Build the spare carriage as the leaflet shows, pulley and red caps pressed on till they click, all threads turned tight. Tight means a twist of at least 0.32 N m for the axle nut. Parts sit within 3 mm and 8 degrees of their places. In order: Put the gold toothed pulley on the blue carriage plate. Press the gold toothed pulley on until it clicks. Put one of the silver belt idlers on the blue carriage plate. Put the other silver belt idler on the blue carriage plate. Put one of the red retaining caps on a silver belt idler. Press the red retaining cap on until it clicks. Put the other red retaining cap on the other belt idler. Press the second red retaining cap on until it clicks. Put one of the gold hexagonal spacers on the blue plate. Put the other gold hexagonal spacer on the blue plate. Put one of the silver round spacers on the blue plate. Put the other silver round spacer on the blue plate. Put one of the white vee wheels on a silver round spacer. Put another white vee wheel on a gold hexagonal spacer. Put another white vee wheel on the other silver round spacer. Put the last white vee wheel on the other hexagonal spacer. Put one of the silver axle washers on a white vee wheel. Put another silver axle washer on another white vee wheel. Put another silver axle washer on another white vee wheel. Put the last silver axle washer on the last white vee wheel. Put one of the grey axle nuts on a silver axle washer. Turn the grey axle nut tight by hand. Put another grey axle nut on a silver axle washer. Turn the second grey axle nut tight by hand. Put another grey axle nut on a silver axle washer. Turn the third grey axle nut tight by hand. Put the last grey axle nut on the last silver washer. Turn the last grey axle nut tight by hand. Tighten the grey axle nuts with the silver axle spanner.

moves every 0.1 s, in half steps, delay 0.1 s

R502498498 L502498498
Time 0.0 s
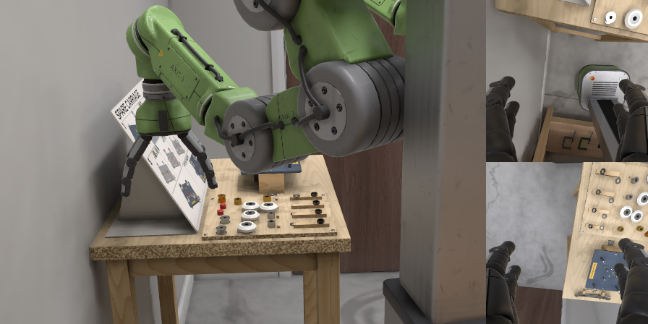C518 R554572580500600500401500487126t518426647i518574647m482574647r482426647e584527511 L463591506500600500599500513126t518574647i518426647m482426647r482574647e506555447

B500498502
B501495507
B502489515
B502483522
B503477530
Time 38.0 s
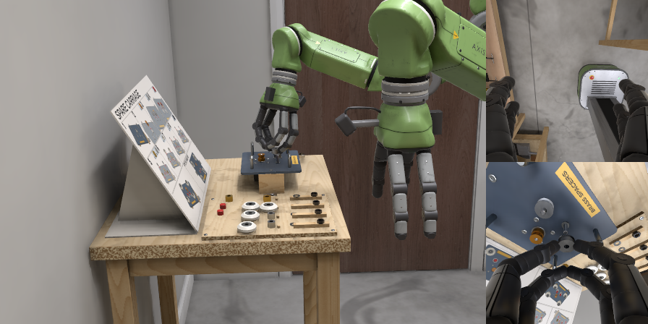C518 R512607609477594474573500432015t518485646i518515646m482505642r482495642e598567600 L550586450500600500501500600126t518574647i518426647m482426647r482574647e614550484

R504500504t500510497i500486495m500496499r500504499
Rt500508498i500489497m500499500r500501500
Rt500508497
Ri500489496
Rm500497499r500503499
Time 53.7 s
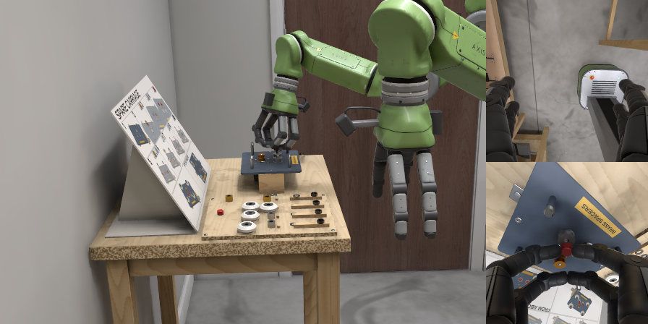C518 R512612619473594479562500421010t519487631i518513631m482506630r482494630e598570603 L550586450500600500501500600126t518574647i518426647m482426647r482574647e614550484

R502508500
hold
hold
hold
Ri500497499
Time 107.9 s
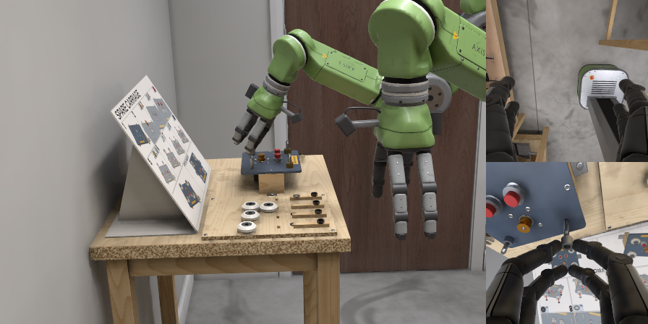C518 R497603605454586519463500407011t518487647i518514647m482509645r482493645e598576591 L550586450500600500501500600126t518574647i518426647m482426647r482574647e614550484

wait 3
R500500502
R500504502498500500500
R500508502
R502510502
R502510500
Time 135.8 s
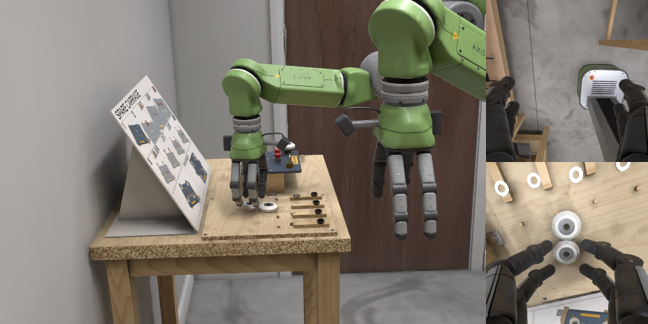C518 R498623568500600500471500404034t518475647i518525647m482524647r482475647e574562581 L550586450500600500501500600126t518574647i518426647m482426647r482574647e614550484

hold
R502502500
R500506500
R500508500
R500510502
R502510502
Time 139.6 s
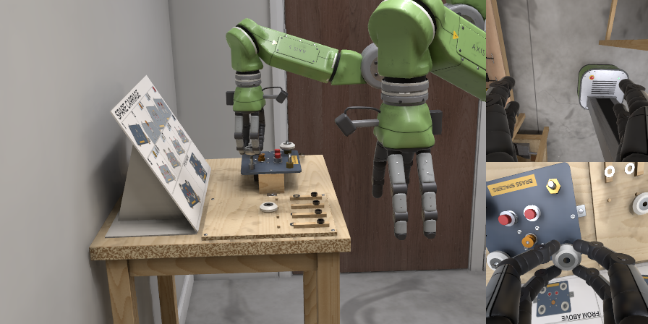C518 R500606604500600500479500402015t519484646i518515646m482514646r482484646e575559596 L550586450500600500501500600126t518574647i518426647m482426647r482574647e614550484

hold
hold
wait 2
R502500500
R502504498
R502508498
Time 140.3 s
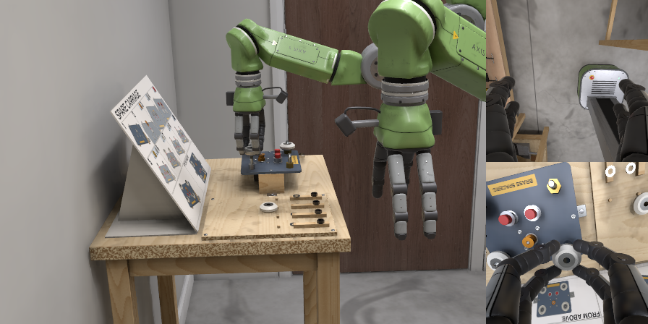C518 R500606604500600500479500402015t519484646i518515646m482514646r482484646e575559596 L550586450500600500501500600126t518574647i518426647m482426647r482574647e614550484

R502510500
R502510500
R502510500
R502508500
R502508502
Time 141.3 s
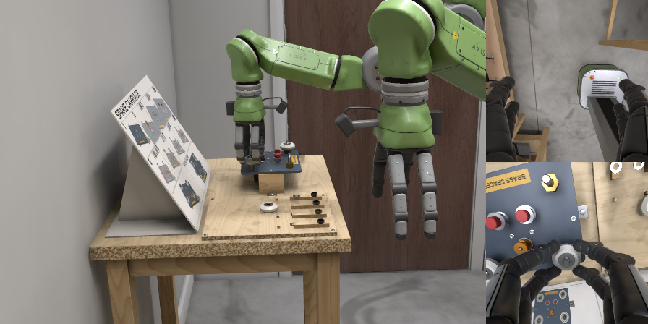C518 R500612604500600500479500402015t519484646i518515646m482514646r482484646e576561595 L550586450500600500501500600126t518574647i518426647m482426647r482574647e614550484

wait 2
Rt500504498i500493497m500494498r500507497
R502498500500502500500t500501500i500499500m500499500r500501500
Rt500499500i500501500m500501500r500499500
Rt500498500i500501500m500502500r500499500
Rt500498500i500502500m500502500r500498500
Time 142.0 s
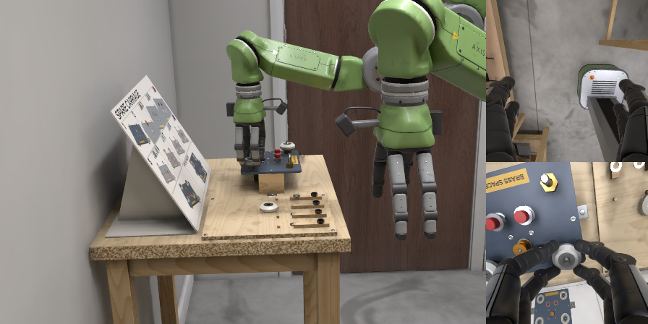C518 R500612604500600500478500402018t519483646i518517646m482516646r482483646e576561595 L550586450500600500501500600126t518574647i518426647m482426647r482574647e614550484

Rt500497500i500503500m500502500r500498500
R504484500t500494500i500507500m500507500r500493500
R504470496
R504462483498494500500
R507464469500486500500r500498500
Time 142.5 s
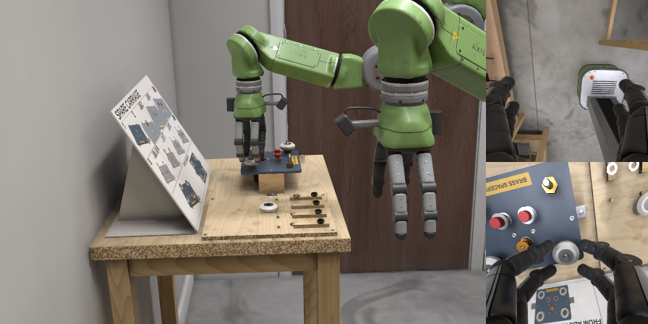C518 R500608603499600500479500402031t519476646i518523646m482522646r482476646e576561595 L550586450500600500501500600126t518574647i518426647m482426647r482574647e614550484

R511478453500480500500
R514496440500478498500m500501500
R513512434500476498500
R513522432500474500500
R515532434498472500500
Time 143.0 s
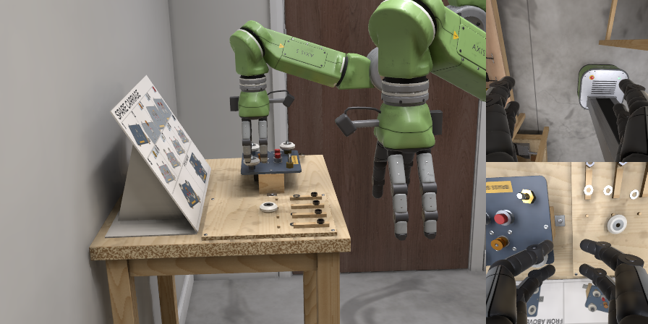C518 R503606589500600500498500400033t519476646i518525646m482524646r482475646e578561590 L550586450500600500501500600126t518574647i518426647m482426647r482574647e614550484

R515538434498472500500
R513542434500474500500
R514544436500474500500
R512540440500476500500
R511534449498480500500
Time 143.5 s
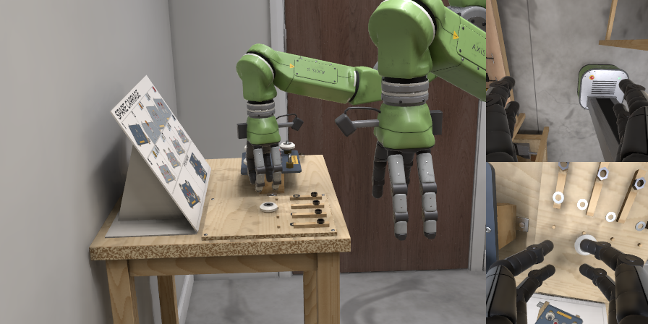C518 R506617571500600500523500403033t519476646i518525646m482524646r482475646e582565583 L550586450500600500501500600126t518574647i518426647m482426647r482574647e614550484

R509526467498486502500
R506518483
hold
R502500500
hold
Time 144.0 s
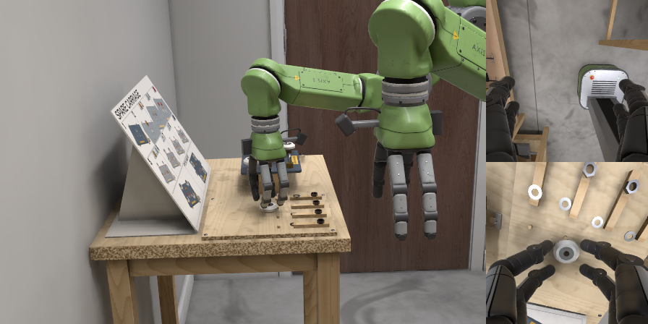C518 R508623565500600500531500405033t519476646i518525646m482524646r482475646e583567580 L550586450500600500501500600126t518574647i518426647m482426647r482574647e614550484

hold
R502502502
R502506502500498500500
R502508502
R502510502
R502512502
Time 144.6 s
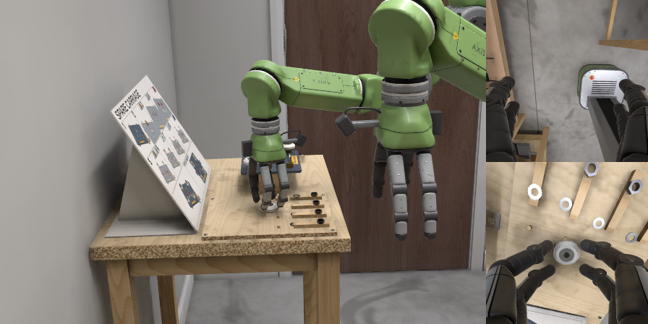C518 R508624565500600500532500405033t519476646i518525646m482524646r482475646e583567581 L550586450500600500501500600126t518574647i518426647m482426647r482574647e614550484

R502510502
R502510500
R502508500
hold
R502500502500500500500
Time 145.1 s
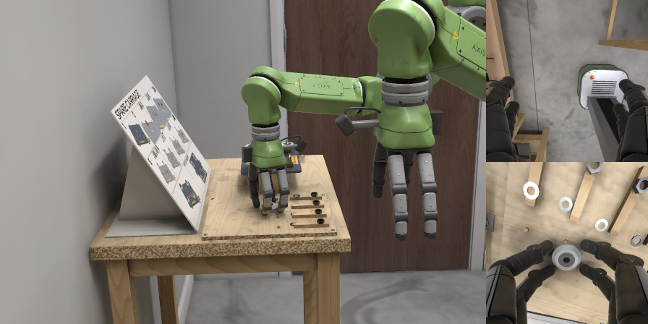C518 R508627565500600500532500405033t519476646i518524646m482524646r482475646e584568581 L550586450500600500501500600126t518574647i518426647m482426647r482574647e614550484

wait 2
Rt500504500i500496500m500497500r500504500
Rt500509500i500491500m500491500r500509500
Rt500511500i500489500m500489500r500511500
Rt500501500i500497500m500497500r500503500
Rt500504499i500493498m500493498r500507498
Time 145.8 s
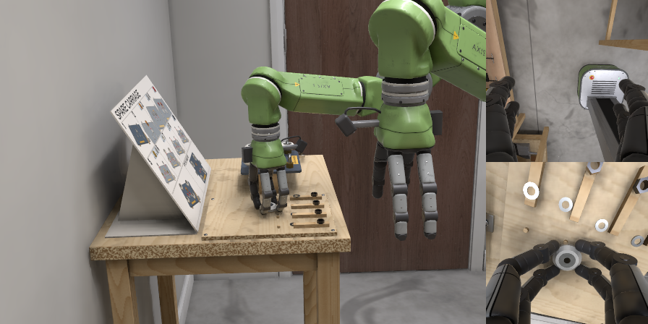C518 R508627565500600500531500405018t519484646i518518646m482518646r482482646e583568581 L550586450500600500501500600126t518574647i518426647m482426647r482574647e614550484

Rt500507497i500489496m500488496r500511496
Rt500509497i500489496m500488496r500512496
hold
R502496502r500510496
R502488502t499505498
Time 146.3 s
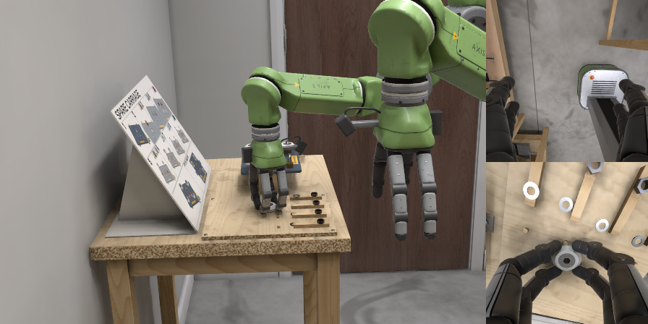C518 R508627565500600500531500405012t519487645i518514645m482514645r482485646e583568581 L550586450500600500501500600126t518574647i518426647m482426647r482574647e614550484

R505478510
R513466525500496500500
R521454544500494500500
R527444564500492500500
R532442575500490498500
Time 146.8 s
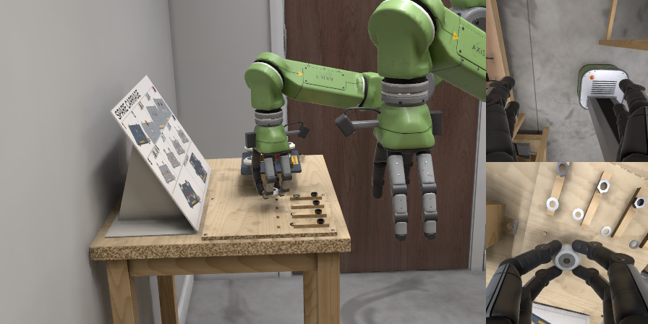C518 R510620570500600500534500406012t519486645i518514645m482514646r482485646e586568583 L550586450500600500501500600126t518574647i518426647m482426647r482574647e614550484

R533444581500490498500
R533448581502490498500
R533456581502490498500
R532466579500490498500
R531482571500490500500
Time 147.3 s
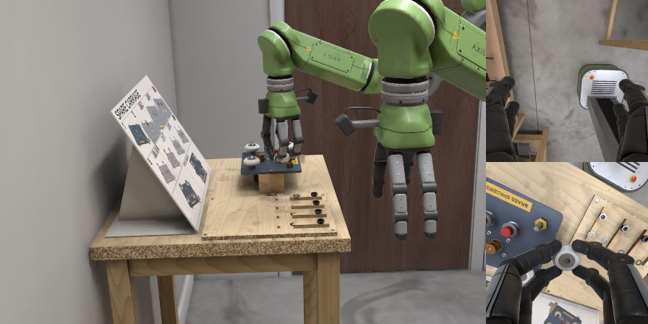C518 R518606592500600499543500410012t519486645i518514645m482514646r482486646e592565590 L550586450500600500501500600126t518574647i518426647m482426647r482574647e614550484

R526496558502492500500
R516502537
R508504519502498498500
hold
hold
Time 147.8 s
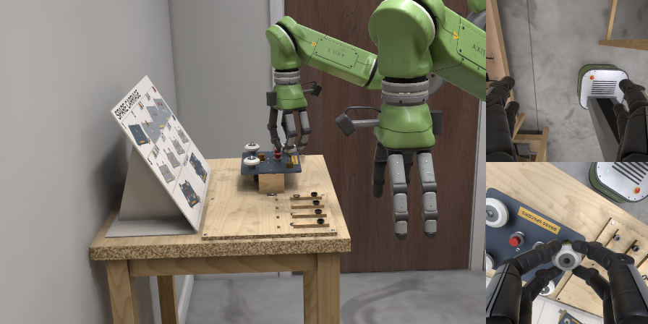C518 R522605603500600500547500412012t519486645i518514645m482514646r482486646e596565594 L550586450500600500501500600126t518574647i518426647m482426647r482574647e614550484

hold
hold
hold
R504500500
R502504500
R502506500
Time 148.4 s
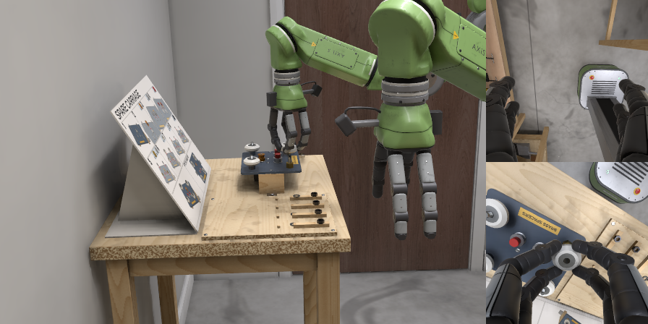C518 R522606603500600500547500412012t519486645i518514645m482514646r482486646e596565594 L550586450500600500501500600126t518574647i518426647m482426647r482574647e614550484

R502508500
R502510500
R502510500
R502510502
R502512502
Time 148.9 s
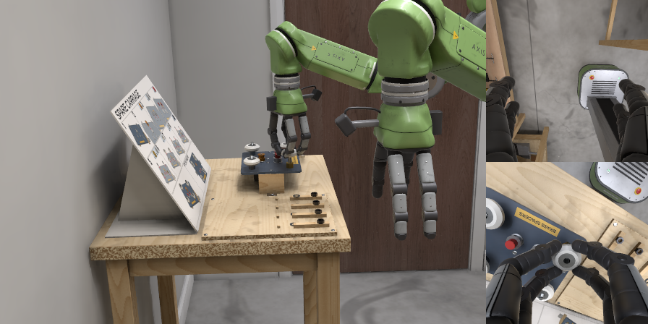C518 R522608603501600500547500412012t519486645i518514645m482514646r482486646e596566594 L550586450500600500501500600126t518574647i518426647m482426647r482574647e614550484

R502510500
R502512500
R502510500
R502508500
R502506500
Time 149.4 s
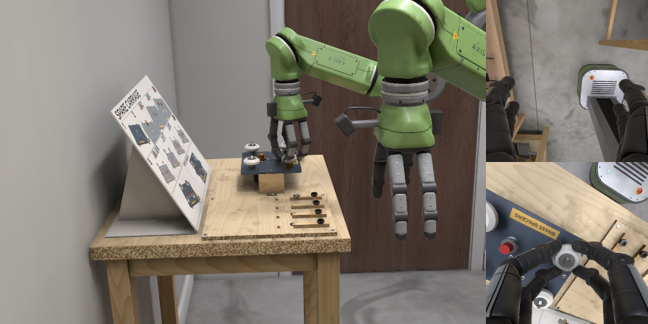C518 R522612603501600500547500412012t519486645i518514645m482514646r482486646e596567594 L550586450500600500501500600126t518574647i518426647m482426647r482574647e614550484

hold
hold
Rt499504498i500494498m500493497r500508497
R502498502500502500500t500502499i500498499m500497499r500503499
Rt500499500i500501500m500501500r500499500
Rt500499500i500501500m500501500r500499500
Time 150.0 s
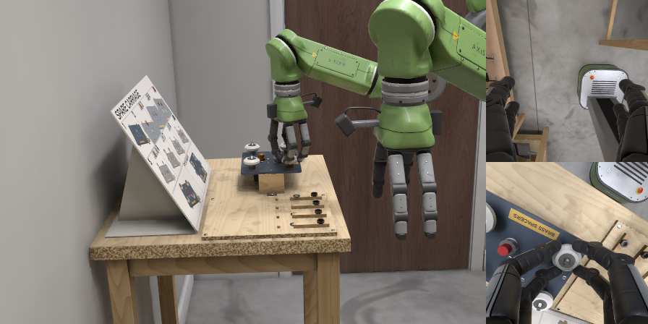C518 R522612603501600500546500411013t519486645i518515646m482515646r482485646e597568594 L550586450500600500501500600126t518574647i518426647m482426647r482574647e614550484

Rt500498500i500502500m500502500r500498500
R502498500500502500500t500497500i500502500m500502500r500498500
R500492496500512502500t500494500i500505500m500505500r500494500
R495484492500526502500t499488500i500512500m500512500r500488500
R491474489500550500500t499490501i500511501
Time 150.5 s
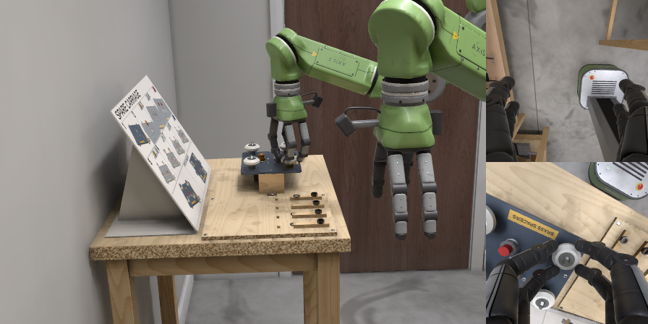C518 R522612603500600500543500410020t519482646i518518646m482518646r482482646e597568594 L550586450500600500501500600126t518574647i518426647m482426647r482574647e614550484

R488468485500568500500i500507501m500507501r500493501
R488472485500558500500r500498501
R495480490498538500500
R500488496498518500500
hold
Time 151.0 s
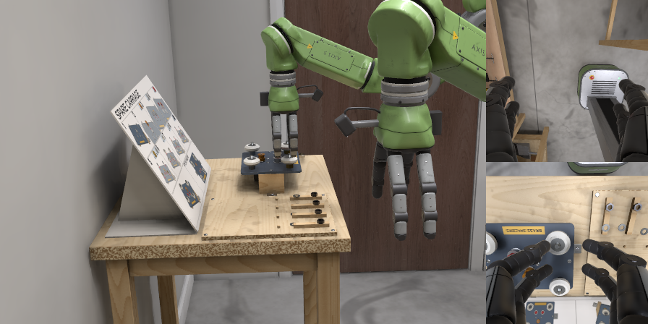C518 R520605599500600500497500400040t518472647i518528647m482528647r482472647e593566593 L550586450500600500501500600126t518574647i518426647m482426647r482574647e614550484

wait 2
Rt500498501i500503501m500502501r500498501
Rt500487504i500513503m500513503r500487503
Rt500471504i500530503m500530503r500470503
Rt500464501i500538500m500539500r500461500
Rt500471497i500533497m500533497r500467497
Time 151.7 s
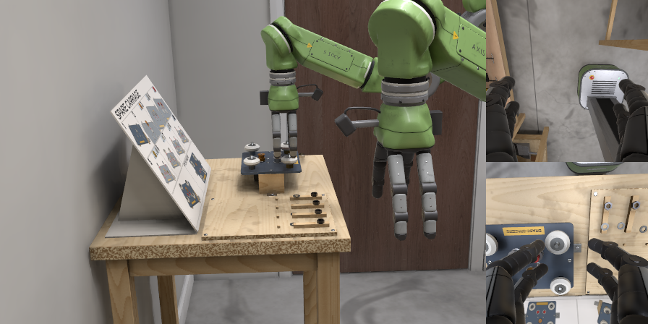C518 R520605599500600500497500400066t518458651i518541650m482541650r482459650e593566593 L550586450500600500501500600126t518574647i518426647m482426647r482574647e614550484

Rt500482496
Rt500489496r500492497
Rt500494498i500503499
hold
Rt500503501i500500499r500501500
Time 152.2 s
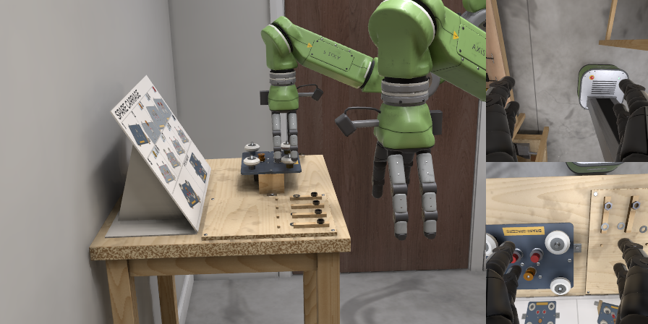C518 R520605599500600500497500400126t518425646i518573647m482573647r482427647e593566593 L550586450500600500501500600126t518574647i518426647m482426647r482574647e614550484

R502498500500498500500t500513500i500494499m500494499r500507500
R502498498t500513500i500489499m500489499r500512500
R501496492500492500500t500510500i500488500m500490500r500511500
R501496486500486500500t500507500i500488500m500489500r500511500
R500498478500480500500t500506500i500487500m500489500r500511500
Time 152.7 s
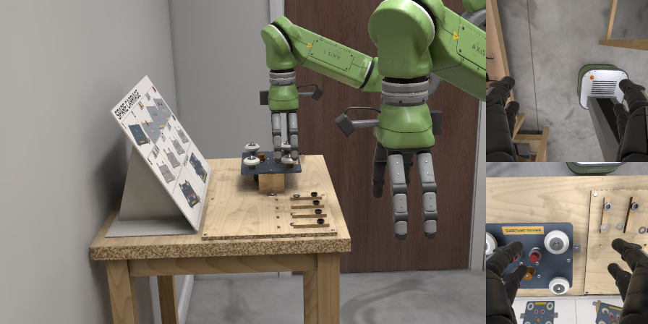C518 R519605599500600500500500400109t518438647i518563646m482563647r482438647e593566593 L550586450500600500501500600126t518574647i518426647m482426647r482574647e614550484

R501500472500474500500t500505500i500488500m500489500r500511500
R500500466500468500500t500505500i500488500m500489500r500511500
R500500462500464500500t500506500i500488494m500489498r500511497
R500504462500464500500t500508500i500488490m500489494r500511492
R502508462500464500500t500508500i500487485m500488488r500512487
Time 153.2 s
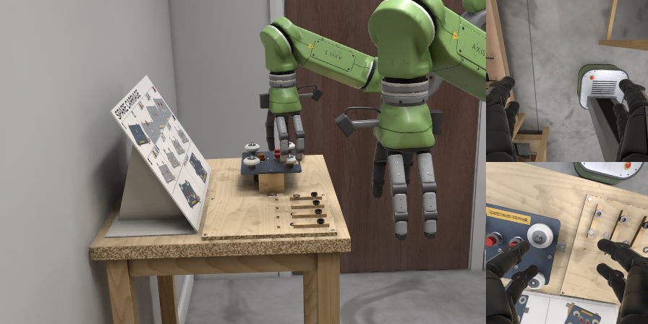C518 R519605592500600500522500402085t518446647i518547646m482549647r482452647e593565590 L550586450500600500501500600126t518574647i518426647m482426647r482574647e614550484

R502514462500464500500t500509496i500489489m500488486r500512487
R502516460498464500500t500509493i500489494m500489490r500511491
R502518462498462502500t500509490i500490498m500490495r500510496
R502520462500462502500t500511487m500490498r500509498
R502522462500464500500t500511490i500495499m500494499r500505499
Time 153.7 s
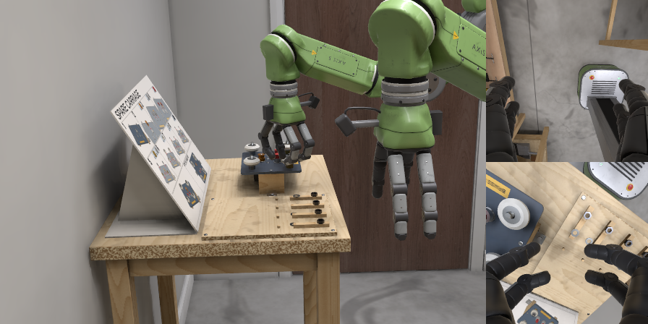C518 R519608581501600500553500415051t518460642i518527631m482530632r482471631e593566587 L550586450500600500501500600126t518574647i518426647m482426647r482574647e614550484

R502522462500464500500t500509495i500495500m500494500r500505500
R502520464498464500500t500506499m500495500r500505500
R502522464498462502500t500505500
R502522464500462502500t500506500
R504522463500464500500t500503499i500498499m500498499
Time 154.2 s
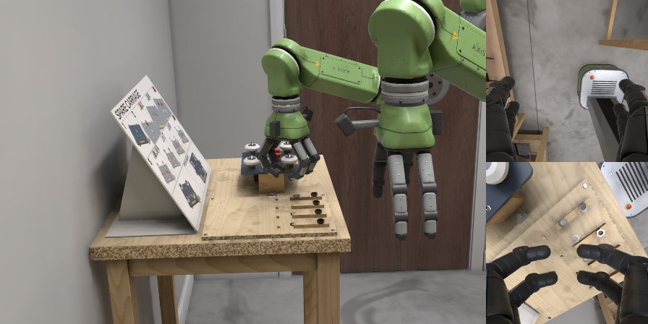C518 R519615570500600500580500440028t518475631i518519631m482519631r482481630e594567584 L550586450500600500501500600126t518574647i518426647m482426647r482574647e614550484

R504520465498464500500t500501500i500499500m500499500
R504520465498464500500t500501500
R504518465500464502500t500503499i500497499m500497499r500503499
R504516465500464502500t500503500i500501500m500501500r500500501
R505516467498466500500
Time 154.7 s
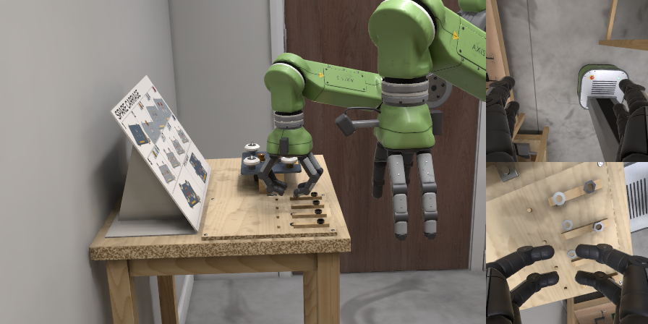C518 R520620560500600500596500470022t518479631i518517630m482517630r482482630e594568580 L550586450500600500501500600126t518574647i518426647m482426647r482574647e614550484

R505516473498470500500r500498501
R504514479500476500500r500499500
R503512486500484500500
R501510492500490502500
R504508498
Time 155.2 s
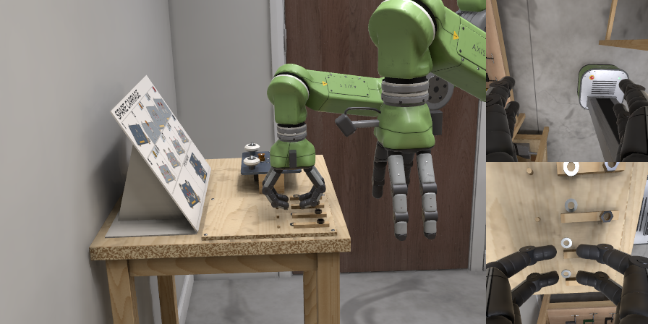C518 R521625554501600500600499495021t518481631i518518630m482518630r482482631e593569578 L550586450500600500501500600126t518574647i518426647m482426647r482574647e614550484

R504504500
R502502500498500500500
hold
hold
hold
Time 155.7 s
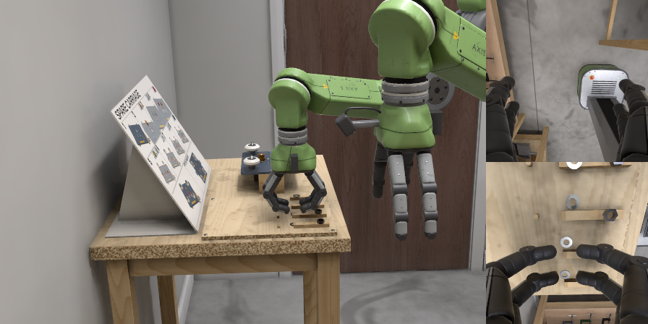C518 R521626553500600500600500497021t518481631i518518630m482518630r482482631e594569578 L550586450500600500501500600126t518574647i518426647m482426647r482574647e614550484

R502500502
R502504502
R502508502
R502510504
R502512504
R502512502
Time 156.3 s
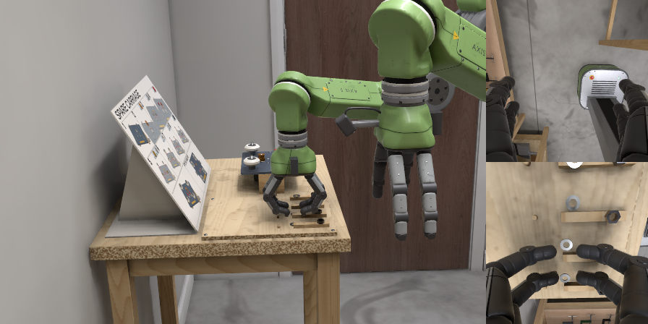C518 R521628553500600500600500497021t518481631i518518630m482518630r482482631e594570578 L550586450500600500501500600126t518574647i518426647m482426647r482574647e614550484

R502510500
R502510500
R502510502
R502506502
hold
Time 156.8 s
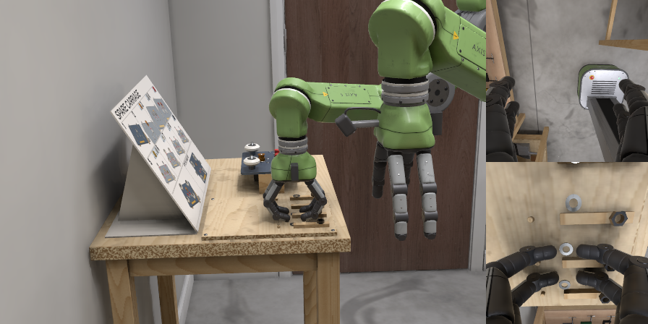C518 R521631553500600500600500497021t518481631i518518630m482518630r482482631e594570578 L550586450500600500501500600126t518574647i518426647m482426647r482574647e614550484

R502502502
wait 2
R502504502t500505500i500496500m500496500r500504500
Ri500495500m500495500r500505500
hold
R502504502t500503500i500496500m500496500r500505500
Ri500496501m500496501
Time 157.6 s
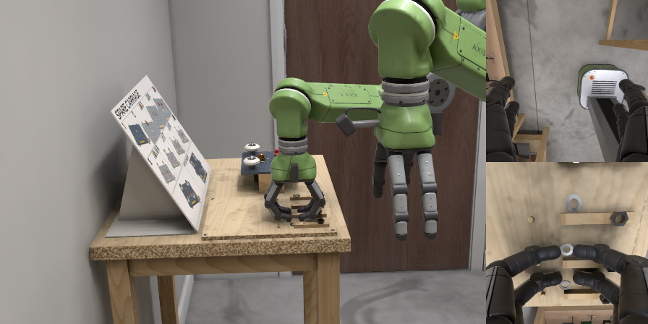C518 R521631553500600500600500497012t518486630i518514630m482514630r482486630e594570578 L550586450500600500501500600126t518574647i518426647m482426647r482574647e614550484

Rt500503501
Rt500499499i500498499m500499499r500501499
Rt500501498i500495497m500498498r500503498
Rm500498497
R502504502500500500500t500504499i500494498m500496498r500504498
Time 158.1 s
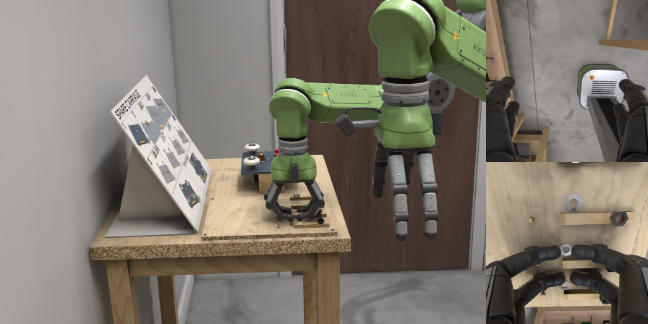C518 R521631553500600500600500497011t518486629i518513630m482510629r482490629e594570578 L550586450500600500501500600126t518574647i518426647m482426647r482574647e614550484

Rm500497499r500503499
hold
hold
R502502502
R502496504
R501488508
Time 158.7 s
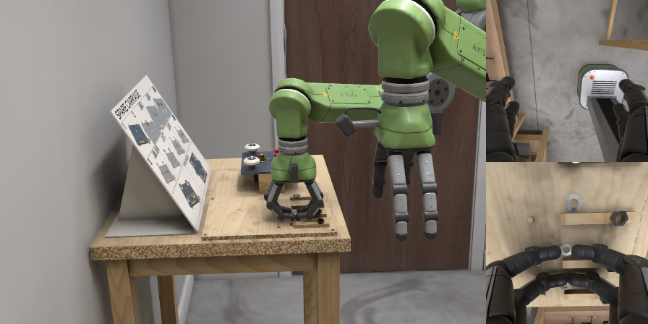C518 R521631553500600500600500497011t518487630i518513630m482508628r482493628e594570578 L550586450500600500501500600126t518574647i518426647m482426647r482574647e614550484

R495472527
R491458547
R485450570
R481446586
R478444595
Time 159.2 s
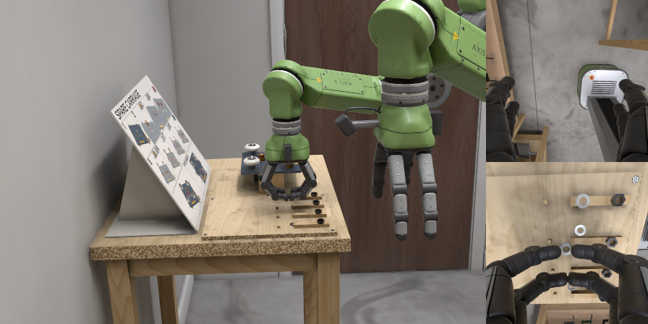C518 R518622564500600500600500497010t518486631i518513630m482508628r482493628e593569581 L550586450500600500501500600126t518574647i518426647m482426647r482574647e614550484

R478448597
R478454597
R480464595
R480476595
R478488597
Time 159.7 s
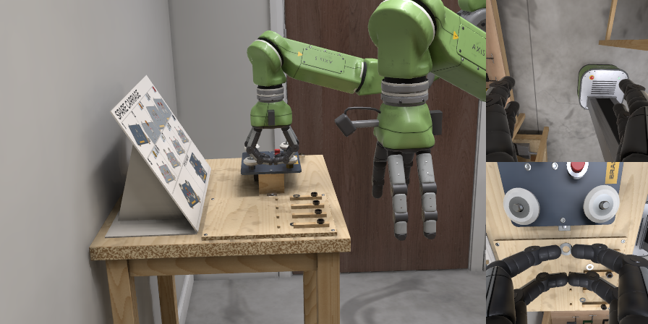C518 R511611589500600499600500497010t518486631i518513630m482508628r482493628e588563589 L550586450500600500501500600126t518574647i518426647m482426647r482574647e614550484

R478496597
R480498595
R480498595
R479498593
R481498584
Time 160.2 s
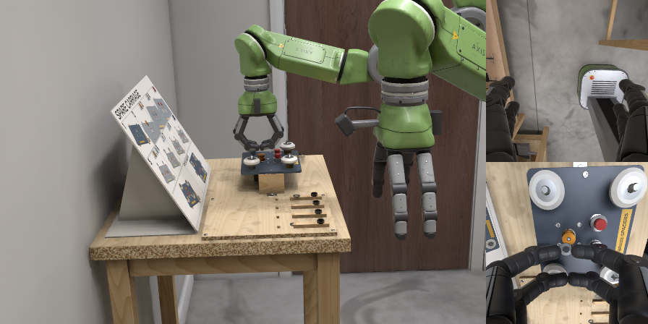C518 R504610615500600499600499497010t518486631i518513630m482508628r482493628e580558599 L550586450500600500501500600126t518574647i518426647m482426647r482574647e614550484

R484498574
R491498547
R496496523
R501498508
hold
